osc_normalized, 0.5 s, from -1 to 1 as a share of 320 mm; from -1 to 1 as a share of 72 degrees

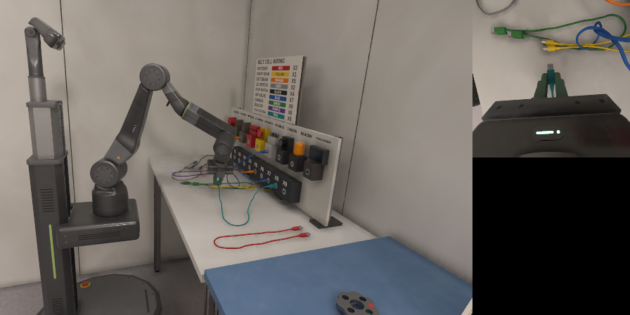R 506 -95 883, 7 49 -87, 99 -15 0, 14. Base. Camera 106 -1295 1328, 36 90 -25, 93 -35 7

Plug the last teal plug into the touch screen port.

[0.042, -0.340, 0.276, 0.003, 0.000, -0.352, 1.00, 0.000, 0.000, 0.000]
